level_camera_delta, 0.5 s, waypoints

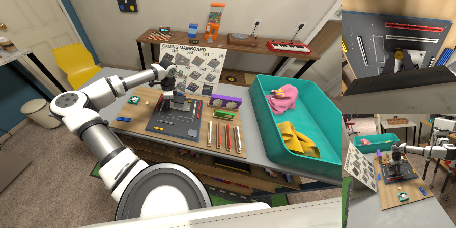R -17 484 470, -1 100 -1, -6 1 100, 23. Base. Camera 1370, 0 77 63, 100 0 0

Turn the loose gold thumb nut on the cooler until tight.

R500500501500502500515 B500500500
